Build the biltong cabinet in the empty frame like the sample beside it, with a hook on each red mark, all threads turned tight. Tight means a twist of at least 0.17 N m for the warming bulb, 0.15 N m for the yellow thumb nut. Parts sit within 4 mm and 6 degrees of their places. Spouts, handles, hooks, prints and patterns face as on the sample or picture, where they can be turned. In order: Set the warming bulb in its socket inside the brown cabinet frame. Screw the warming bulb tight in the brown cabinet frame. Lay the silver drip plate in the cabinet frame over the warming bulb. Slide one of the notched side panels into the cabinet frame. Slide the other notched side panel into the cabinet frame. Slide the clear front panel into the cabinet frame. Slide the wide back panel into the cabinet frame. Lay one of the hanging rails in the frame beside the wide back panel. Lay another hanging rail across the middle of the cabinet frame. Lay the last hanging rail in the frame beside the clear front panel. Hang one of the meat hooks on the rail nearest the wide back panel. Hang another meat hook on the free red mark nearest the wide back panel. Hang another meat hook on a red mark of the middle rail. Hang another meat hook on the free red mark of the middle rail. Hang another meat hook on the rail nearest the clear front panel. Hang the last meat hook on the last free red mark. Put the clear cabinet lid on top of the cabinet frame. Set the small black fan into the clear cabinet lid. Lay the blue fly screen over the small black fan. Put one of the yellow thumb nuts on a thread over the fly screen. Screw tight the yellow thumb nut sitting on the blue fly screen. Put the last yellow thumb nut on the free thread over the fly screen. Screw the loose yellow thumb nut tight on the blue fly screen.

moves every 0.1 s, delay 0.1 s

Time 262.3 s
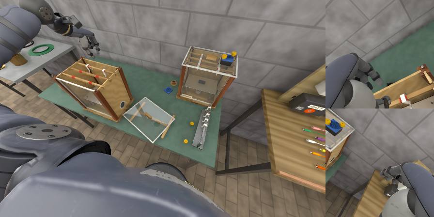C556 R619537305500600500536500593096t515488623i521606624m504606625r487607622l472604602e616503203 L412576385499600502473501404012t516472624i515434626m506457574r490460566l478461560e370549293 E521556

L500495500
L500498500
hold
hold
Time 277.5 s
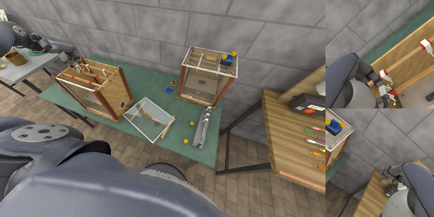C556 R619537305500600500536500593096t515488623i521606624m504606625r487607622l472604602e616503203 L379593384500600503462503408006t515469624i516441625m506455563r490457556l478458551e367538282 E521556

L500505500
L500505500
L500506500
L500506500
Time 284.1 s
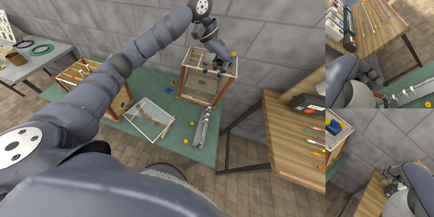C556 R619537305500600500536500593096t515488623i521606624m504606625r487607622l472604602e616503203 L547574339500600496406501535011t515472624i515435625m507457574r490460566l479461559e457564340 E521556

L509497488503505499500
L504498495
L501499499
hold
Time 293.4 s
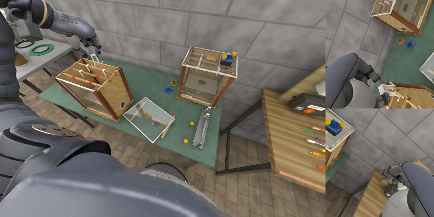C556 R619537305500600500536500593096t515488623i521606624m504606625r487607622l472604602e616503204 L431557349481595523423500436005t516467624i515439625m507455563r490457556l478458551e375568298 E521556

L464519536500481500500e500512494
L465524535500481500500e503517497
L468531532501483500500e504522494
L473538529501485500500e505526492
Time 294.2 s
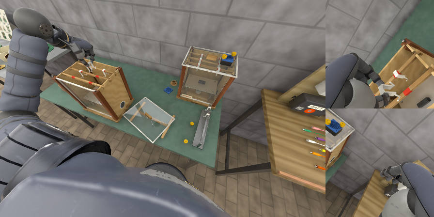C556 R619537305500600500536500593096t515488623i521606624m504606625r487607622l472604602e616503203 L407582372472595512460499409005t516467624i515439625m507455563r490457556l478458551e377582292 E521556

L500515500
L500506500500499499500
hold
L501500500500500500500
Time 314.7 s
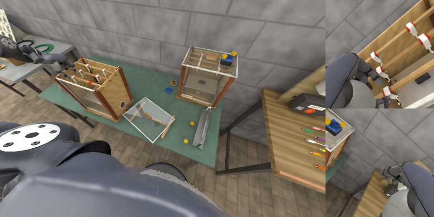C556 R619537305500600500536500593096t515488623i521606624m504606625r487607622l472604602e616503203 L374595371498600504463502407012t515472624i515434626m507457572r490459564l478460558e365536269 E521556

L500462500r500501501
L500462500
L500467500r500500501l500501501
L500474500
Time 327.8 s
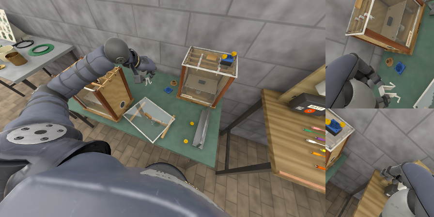C556 R619537305500600500536500593096t515488623i521606624m504606625r487607622l472604602e616503203 L475593359483595526417500444006t515469624i516441626m507455563r490457556l478458551e392578315 E521556

L450483502500485501500
L448486502500485501500
L448488501500486500500
L448491501500487500500
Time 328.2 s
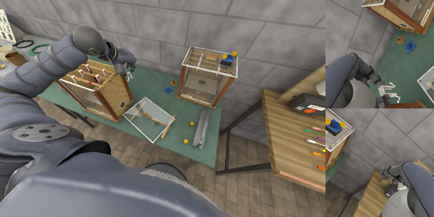C556 R619537305500600500536500593096t515488623i521606624m504606625r487607622l472604602e616503203 L453585359478595521432500427006t515469624i516441626m507455563r490457556l478458551e376563302 E521556

L448493501500487500500e483421447
L448495500500487500500
L447497500500488500500
L446500500500489500500
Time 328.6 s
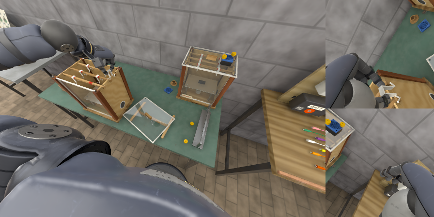C556 R619537305500600500536500593096t515488623i521606624m504606625r487607622l472604602e616503204 L431582360474595516447500415006t515469624i516441626m507455563r490457556l478458551e368532281 E521556

L447502501500490500500
L454506500500493500500
L463509500500495501500
L477510500500496501500
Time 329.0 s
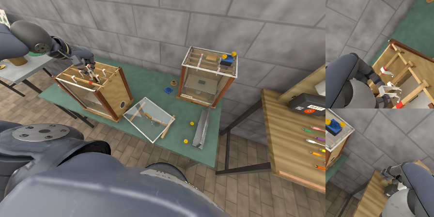C556 R619537305500600500536500593096t515488623i521606624m504606625r487607622l472604602e616503203 L409583360473595513459501409006t515469624i516441626m507455563r490457556l478458551e369521266 E521556

L488511501500497501500
L495507501
L499503500
hold
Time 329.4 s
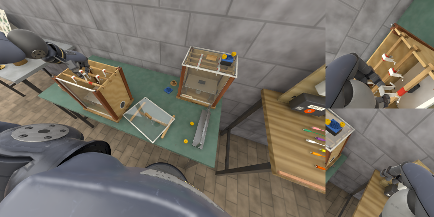C556 R619537305500600500536500593096t515488623i521606624m504606625r487607622l472604602e616503203 L402587360471595512463500407006t515469624i516441626m507455563r490457556l478458551e369520264 E521556

hold
hold
hold
L500501500
L501503500
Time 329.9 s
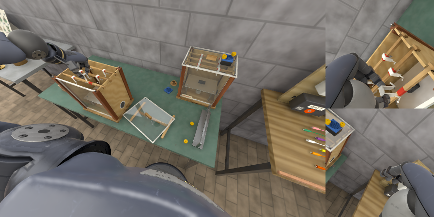C556 R619537305500600500536500593096t515488623i521606624m504606625r487607622l472604602e616503203 L402588360471595512463500407006t515469624i516441626m507455563r490457556l478458551e369520264 E521556

L501505500
L501506500501500501500
L501505500
L500505500
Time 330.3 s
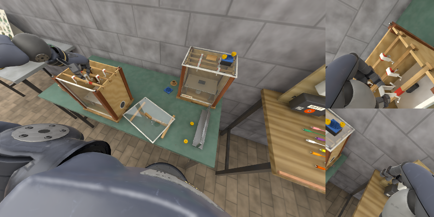C556 R619537305500600500536500593096t515488623i521606624m504606625r487607622l472604602e616503203 L402590360470595512463501407006t515469624i516441626m507455563r490457556l478458551e369521265 E521556

L500506500
L500506500
L500506500
L500505500
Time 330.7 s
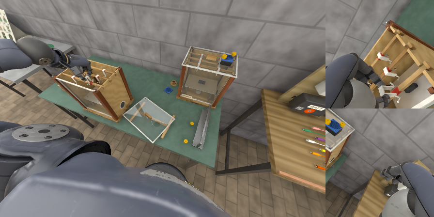C556 R619537305500600500536500593096t515488623i521606624m504606625r487607622l472604602e616503203 L402592360470595512463501407006t515469624i516441626m507455563r490457556l478458551e369521266 E521556

L500505500
L500505500
L500506500
L500506500
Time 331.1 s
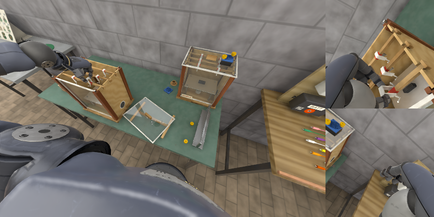C556 R619537305500600500536500593096t515488623i521606624m504606625r487607622l472604602e616503203 L402595360470595512463501407006t515469624i516441626m507455563r490457556l478458551e368522266 E521556

L500505500
L500505500
L500506500
L500506500
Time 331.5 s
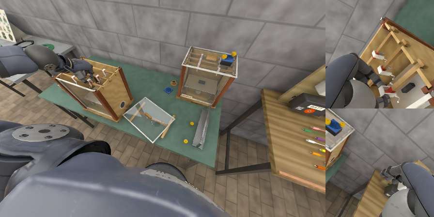C556 R619537305500600500536500593096t515488623i521606624m504606625r487607622l472604602e616503203 L402597360470595512463501407006t515469624i516441626m507455563r490457556l478458551e368523267 E521556

L500506500
L500505500
L500505500
L500505500
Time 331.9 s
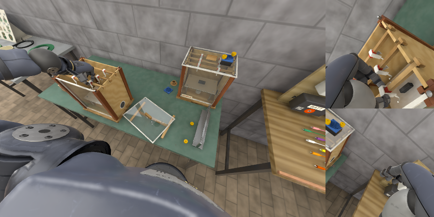C556 R619537305500600500536500593096t515488623i521606624m504606625r487607622l472604602e616503203 L402600360471595512463501407006t515469624i516441626m507455563r490457556l478458551e368524268 E521556

L500504500
hold
L500501499
hold
L500501500
Lt501490497i502510497
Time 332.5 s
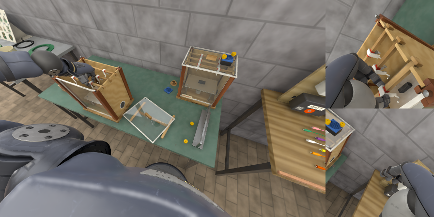C556 R619537305500600500536500593096t515488623i521606624m504606625r487607622l472604602e616503203 L402601360470595512463501407006t515469624i516441626m507455563r490457556l478458551e368525269 E521556

Lt500496499i500504499
L500500500t500501500i500499500
L500499500t500502500i499498500
Lt501503500i500497500
Lt500504500i499496500
Lt500505500i500493500m500501504r500502504l500501503
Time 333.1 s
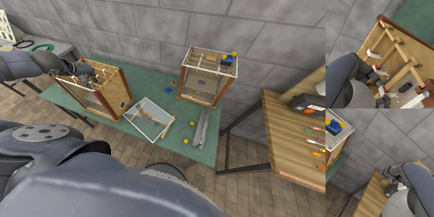C556 R619537305500600500536500593096t515488623i521606624m504606625r487607622l472604602e616503203 L402601360470595512463501407011t515472624i515438626m507455563r490457556l478458551e368524268 E521556

Lt500502500
Lm499501508r500502507l501502506
L500499500m499500505r500500504l500501503
L500493500m500500503r500500504l500500503
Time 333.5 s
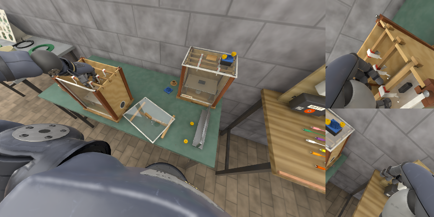C556 R619537305500600500536500593096t515488623i521606624m504606625r487607622l472604602e616503203 L402601360470595512463501407016t515475624i515432626m506457569r490459561l478460555e368524268 E521556

L500484500m500500502r500500502l500500502
L502473500m500500502r500500502
L506464501m500500502r500500502
L515458502m500500502l501500501
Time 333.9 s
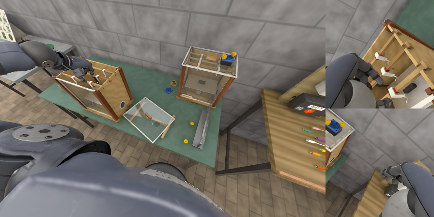C556 R619537305500600500536500593096t515488623i521606624m504606625r487607622l472604602e616503203 L403592360470595512463501407016t515475624i516432626m506457572r490459564l478460558e368522267 E521556

L524456504m500500502r500501501
L531458504r500501501
L534459503l500501501
L535463505
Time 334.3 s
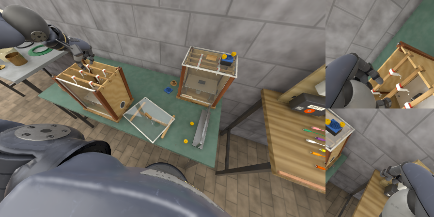C556 R619537305500600500536500593096t515488623i521606624m504606625r487607622l472604602e616503203 L413573361470595512463501407016t515475624i516432626m506457574r490460566l479460559e369521269 E521556

L532466507e506502531
L528471514e515481527
L526476525e521472529
L524483536500500499500e526471531
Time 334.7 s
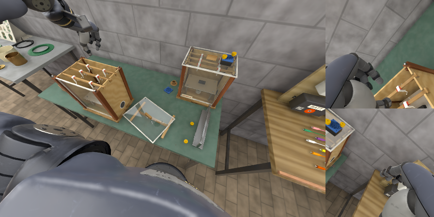C556 R619537305500600500536500593096t515488623i521606624m504606625r487607622l472604602e616503203 L427560366470595512464500407016t515475624i516432626m506457574r490460566l479461559e372520281 E521556

L519490545
L516491546
L515487538
L514485526
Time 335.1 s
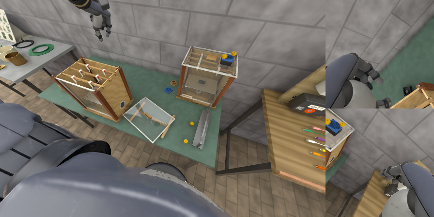C556 R619537305500600500536500593096t515488623i521606624m504606625r487607622l472604602e616503203 L435555384470595511464499407016t515475624i516432626m506457574r490460566l479461559e385507294 E521556

L511486515
L507490508
hold
hold
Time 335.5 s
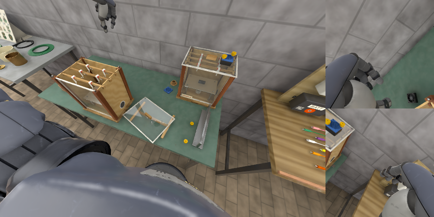C556 R619537305500600500536500593096t515488623i521606624m504606625r487607622l472604602e616503204 L439550390471595512464500407016t515475624i516432626m506457574r490460566l479461559e393502300 E521556

hold
hold
hold
hold
L499500499
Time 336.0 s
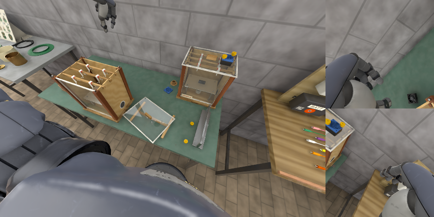C556 R619537305500600500536500593096t515488623i521606624m504606625r487607622l472604602e616503203 L439550390471595512464500407016t515475624i516432626m506457574r490460566l479461559e393502300 E521556

hold
hold
hold
hold
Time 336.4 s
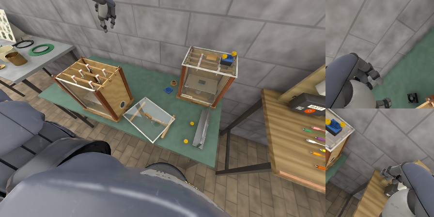C556 R619537305500600500536500593096t515488623i521606624m504606625r487607622l472604602e616503203 L439550390471595512464501407016t515475624i516432626m506457574r490460566l479461559e393502299 E521556

B499500506
B497500515
B495500527
R498499500 B493500538
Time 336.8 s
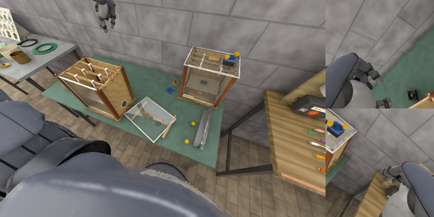C556 R619537305500600500536500593096t515488623i521606624m504606625r487607622l472604602e615503202 L439550390471595512464500407016t515475624i516432626m506457574r490460566l479461559e393502300 E521556

L497500499 B491500548
R498499500 B489499556
R499499500 B488499564
L499499499 B487499570
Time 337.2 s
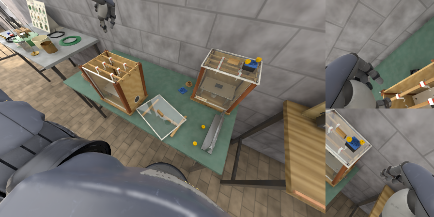C556 R619537306500600500536500593096t515488623i521606624m504606625r487607622l472604602e616502201 L439550390471595512464500407016t515475624i516432626m506457574r490460566l479461559e394502302 E521556

R499500500 B486499574
B485499577
L499500499 B485499579
B485499580
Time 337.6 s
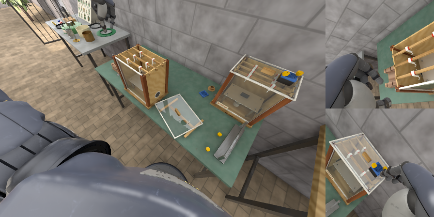C556 R619537306500600500536500593096t515488623i521606624m504606625r487607622l472604602e615502201 L438550390471595512464500407016t515475624i516432626m506457574r490460566l479461559e395502303 E521556

B485499579
B485499576
B486499571
B488499565
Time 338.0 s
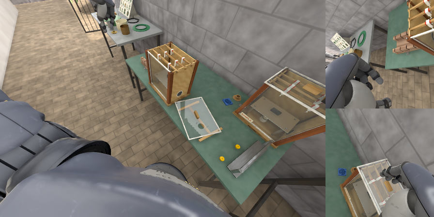C556 R619537306500600500536500593096t515488623i521606624m504606625r487607622l472604602e616502201 L438550390471595512464501407016t515475624i516432626m506457574r490460566l479461559e395503302 E521556

B489499558
L502500501 B491499549
B493499540
R502500499 L502499500 B494499529
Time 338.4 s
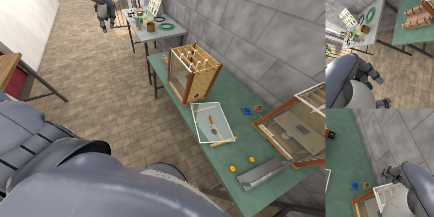C556 R619537306500600500536500593096t515488623i521606624m504606625r487607622l472604602e616502202 L438550390471595512464501407016t515475624i516432626m506457574r490460566l479461559e394503301 E521556

B496500519
L502499500 B499500508
R502500499 B505500503
R502501500 L502501501 B515500504
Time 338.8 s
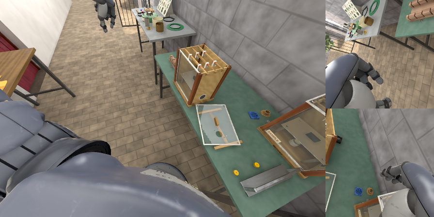C556 R619537306500600500536500593096t515488623i521606624m504606625r487607622l472604602e616502204 L439550390471595512464501407016t515475624i516432626m506457574r490460566l479461559e393502300 E521556

B528500509
B539500514
B548500517
B556501519
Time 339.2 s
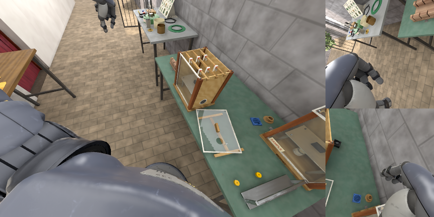C556 R619537305500600500536500593096t515488623i521606624m504606625r487607622l472604602e615503201 L439550390471595512464501407016t515475624i516432626m506457574r490460566l479461559e392502298 E521556

B562501521
R499500501 B565501521
B565501520
B564501521
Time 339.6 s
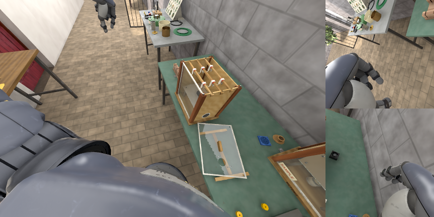C556 R619537305500600500536500593096t515488623i521606624m504606625r487607622l472604602e614503199 L439550390471595512464501407016t515475624i516432626m506457574r490460566l479461559e392502297 E521556

L499500500 B561501519
R500499499 B555501517
R500499498 B547501515
B538501512
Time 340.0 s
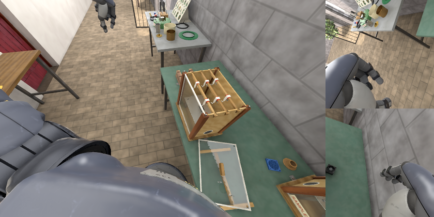C556 R619537305500600500536500593096t515488623i521606624m504606625r487607622l472604602e615502200 L439550390471595512464500407016t515475624i516432626m506457574r490460566l479461559e392502297 E521556

B527500507
B515500503
hold
hold
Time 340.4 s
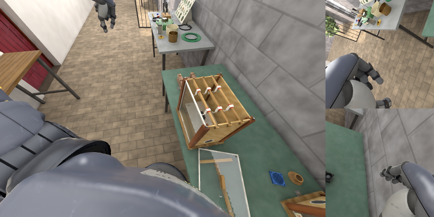C556 R619537305500600499536501593096t515488623i521606624m504606625r487607622l472604602e615502202 L439550390471595511464500407016t515475624i516432626m506457574r490460566l479461559e392502298 E521556

hold
hold
L501501502
hold
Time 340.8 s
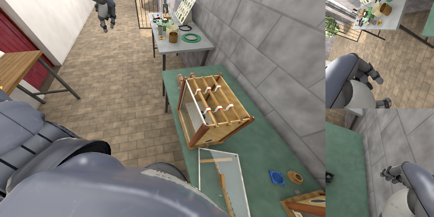C556 R619537305500600500536500593096t515488623i521606624m504606625r487607622l472604602e616503204 L439550390471595512464501407016t515475624i516432626m506457574r490460566l479461559e393502300 E521556

hold
hold
hold
hold
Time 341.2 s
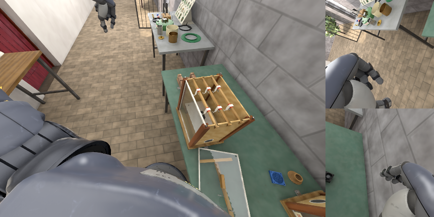C556 R619537305500600500536500593096t515488623i521606624m504606625r487607622l472604602e616503204 L439550390471595512464501407016t515475624i516432626m506457574r490460566l479461559e393502300 E521556

hold
R502501498
R504501493500501501500
R507502487
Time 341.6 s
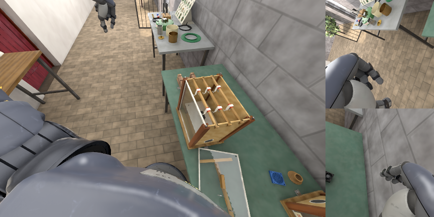C556 R620537305500600500536500593096t515488623i521606624m504606625r487607622l472604602e616503203 L439550390471595512464500407016t515475624i516432626m506457574r490460566l479461559e393502299 E521556

R510505482501502502500e504512484
R512508479501502502500e505516481
R512510477500502503500e507521480
R510513476500501504500e508526480
